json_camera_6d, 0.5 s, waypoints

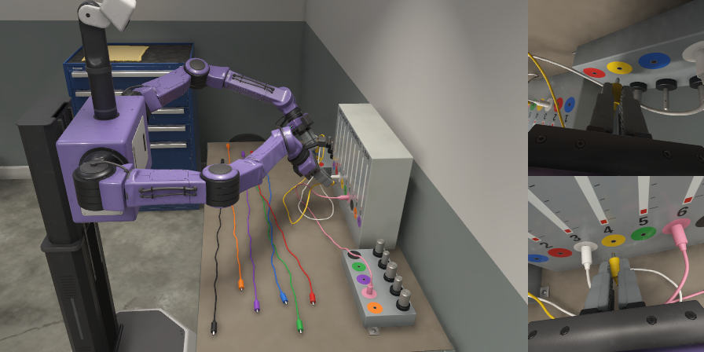R 202 14 1468, 69 57 45, 7 56 -82, 12. L 189 -111 1709, 55 83 1, 59 -40 71, 12. Base. Camera 1684, 2 -87 -50
{"right": {"position": [0.202, 0.014, 1.468], "rotation": [0.723, -0.598, -0.345, 0.075, 0.564, -0.822], "gripper": 0.012}, "left": {"position": [0.189, -0.111, 1.709], "rotation": [-0.590, 0.388, 0.708, 0.587, -0.397, 0.706], "gripper": 0.012}, "base": [0.000, 0.000, 0.000]}

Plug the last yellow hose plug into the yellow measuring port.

{"right": {"position": [0.206, 0.016, 1.467], "rotation": [0.721, -0.601, -0.345, 0.081, 0.567, -0.820], "gripper": 0.000}, "left": {"position": [0.190, -0.109, 1.710], "rotation": [-0.584, 0.401, 0.706, 0.584, -0.397, 0.709], "gripper": 0.000}, "base": [0.000, 0.000, 0.000]}
